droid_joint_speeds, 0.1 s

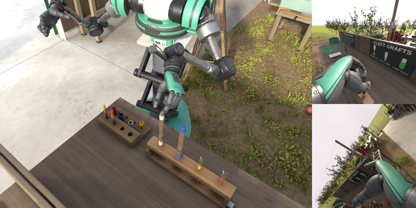R joints 14 42 27 124 -95 55 -103, 487 -271 425, 35 94 5, 93 -34 -9, 96, tips 15 -12 123, 21 106 124, 4 106 125, -13 107 122, -28 104 102. L joints 49 44 -23 113 15 -88 91, 613 298 301, 62 -20 -76, -53 -82 -21, 22, tips 15 -22 125, 16 -73 126, 7 -44 74, -10 -40 66, -21 -39 59. Torso joints 255. Base. Camera 1144 567 953, -61 -32 -73, -47 88 0

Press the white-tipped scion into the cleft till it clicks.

[-0.01, 0.00, 0.01, 0.01, 0.00, 0.00, 0.00, 0.00, 0.000, 0.000, 0.000, 0.000, 0.000, 0.000, 0.000, 0.000, 0.000, 0.000, 0.000, 0.000, 0.000, 0.000, 0.000, 0.01, 0.02, 0.03, 0.01, 0.03, -0.02, -0.02, 0.79, 0.001, 0.011, 0.000, 0.000, 0.000, 0.000, 0.000, 0.000, 0.000, 0.000, 0.000, 0.000, 0.000, 0.000, 0.000, 0.000, 0.000, 0.000, 0.00]
